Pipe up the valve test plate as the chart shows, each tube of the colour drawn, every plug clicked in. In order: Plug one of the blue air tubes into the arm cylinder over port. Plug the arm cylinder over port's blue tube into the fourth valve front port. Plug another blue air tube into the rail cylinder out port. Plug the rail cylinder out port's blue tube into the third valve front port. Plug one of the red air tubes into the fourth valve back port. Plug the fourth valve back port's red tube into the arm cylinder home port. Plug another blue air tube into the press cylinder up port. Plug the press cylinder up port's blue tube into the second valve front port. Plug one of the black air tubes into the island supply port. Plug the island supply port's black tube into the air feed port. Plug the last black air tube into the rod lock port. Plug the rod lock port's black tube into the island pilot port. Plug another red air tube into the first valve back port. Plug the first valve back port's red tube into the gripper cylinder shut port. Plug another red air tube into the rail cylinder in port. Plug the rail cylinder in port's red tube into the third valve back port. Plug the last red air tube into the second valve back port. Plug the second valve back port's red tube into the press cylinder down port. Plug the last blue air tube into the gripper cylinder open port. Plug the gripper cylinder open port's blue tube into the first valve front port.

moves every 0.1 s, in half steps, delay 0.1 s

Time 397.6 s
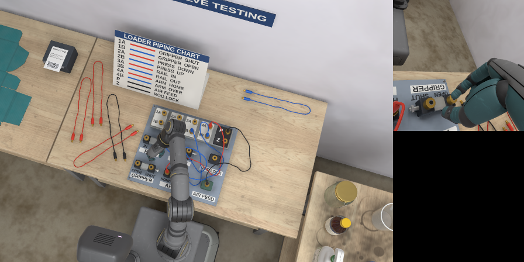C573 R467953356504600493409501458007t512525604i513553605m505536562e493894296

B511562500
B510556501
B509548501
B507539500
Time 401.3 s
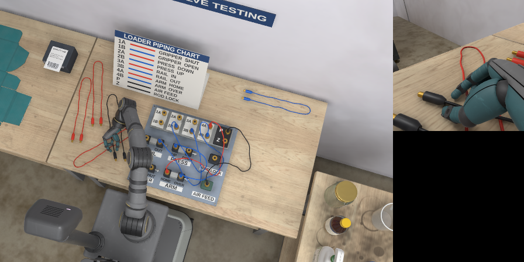C573 R419991373516570430402500478007t514526604i513553605m505536562e456924347

Rt499503500i500499500
Rt499505500i500497500
hold
Rt498505500i500496501
Rt498505500i500496500
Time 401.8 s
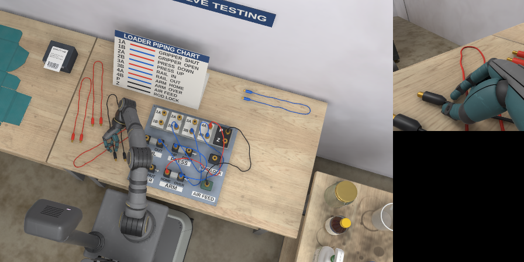C573 R419991373516570430402500478002t515529605i514551605m505536562e456924347

Rt498505500i500495500
Rt498506499i500493499
Rt498506500
R504504501500498500500t499506500i501493499
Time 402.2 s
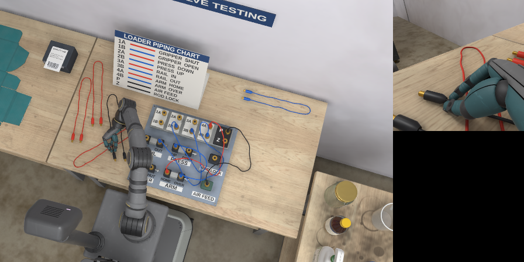C573 R418991372515570430402500478000t514533605i513548606m505536562e456924347

Rt499507499i501493498
Rt499505498i501494498
R502504499500500500500t499511496i502488496m500500499
Rt499515495i502484495m500500497
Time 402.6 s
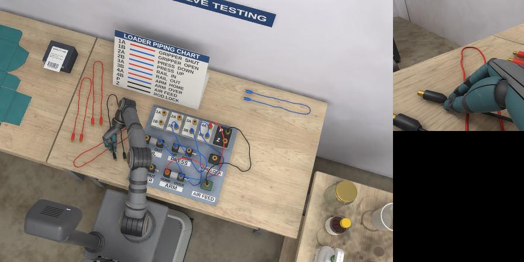C573 R419991373516570430403500477000t514535606i514548607m505536562e456924347

hold
Rm500500497
Ri503485495m500500497
hold
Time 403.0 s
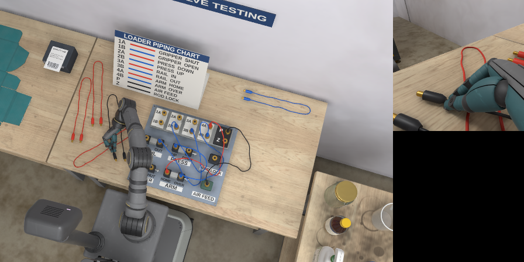C573 R419991372516570430403500478000t514535606i513547606m505536559e456924347

R502504500m500500497
hold
Rt498515495m500500497
hold
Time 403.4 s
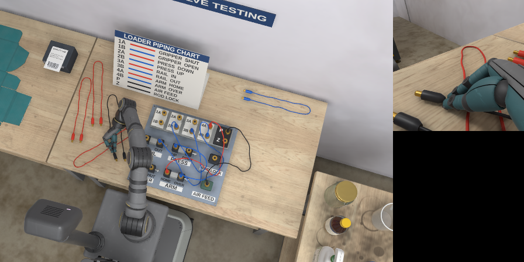C573 R419991373516570430403500478000t516535606i516547607m505536555e456924347

Rm500501498
Ri500484494
hold
hold
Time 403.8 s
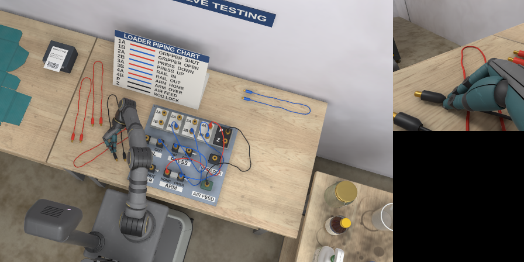C573 R419991372516570430403500478000t515536606i515548607m505537553e456924347

hold
hold
R501498502
R501494502
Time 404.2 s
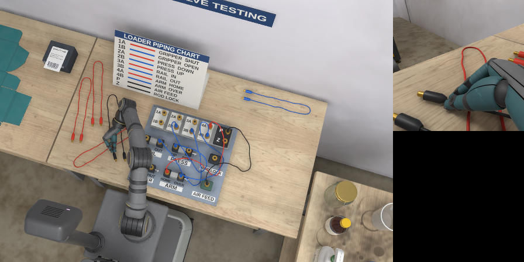C573 R419991372516570430403500477000t514536606i513548607m505537553e456924347

hold
R500494500
Rt499511497i502486496
Rt499509498i502489497m500500501
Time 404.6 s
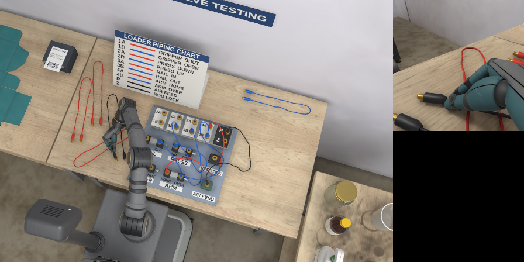C573 R419990373516570430403500478000t514536606i513548607m505537553e456924347

Rm500500502
Rm500500503
hold
R502496500
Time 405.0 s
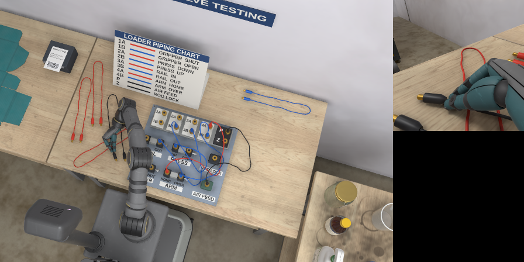C573 R419990373516570430403500478000t514536606i514548607m505537555e456924347

R502480499504500499500
R502454499510498500500
R500422498519498498500m500499501
R500394498525496498500
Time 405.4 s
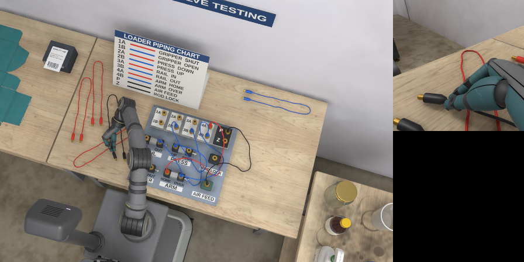C573 R419986373516572433403501477000t514536606i514548607m505537556e457922345

R500372498534502496500
R501358496539508493500t499510497i502488496
R502350500544522490500t499512497i502487496m500500499
R501348506546534488500t499513496i502486495
